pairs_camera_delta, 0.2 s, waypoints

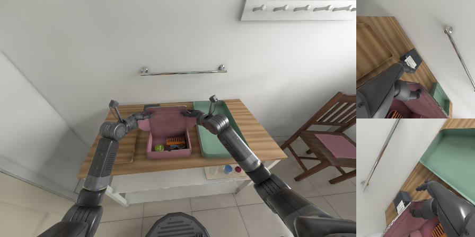R 32 -32 661, -90 -12 42, 44 -16 88, 80, tips 14 32 124, 21 106 124, 4 150 106, -17 141 101, -41 129 77. L -155 -22 648, 81 -23 54, 57 10 -82, 80, tips 14 -32 124, 21 -104 125, 4 -149 106, -17 -142 101, -38 -124 84. Base. Head -5 42. Camera 633, 0 -73 -69

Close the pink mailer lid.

R: position x=-4 y=+2 z=-2 rotation rx=-0.1 ry=+5.8 rz=+7.6 grip=-1 thumb thumb_x=+1 thumb_y=+1 thumb_z=+0 index index_x=+0 index_y=-1 index_z=+0 middle middle_x=+0 middle_y=+0 middle_z=+0 ring ring_x=+0 ring_y=+0 ring_z=+0 little little_x=+0 little_y=+1 little_z=-2 | L: position x=+4 y=+1 z=-2 rotation rx=+0.0 ry=-6.0 rz=-7.4 grip=-1 thumb thumb_x=+2 thumb_y=-1 thumb_z=+0 index index_x=+0 index_y=-2 index_z=+0 middle middle_x=+0 middle_y=+0 middle_z=+0 ring ring_x=+0 ring_y=+0 ring_z=+0 little little_x=+0 little_y=+2 little_z=+2 | base forward=+0 left=+0 turn_left=+0.0 | head pan=-0.1 tilt=-0.1
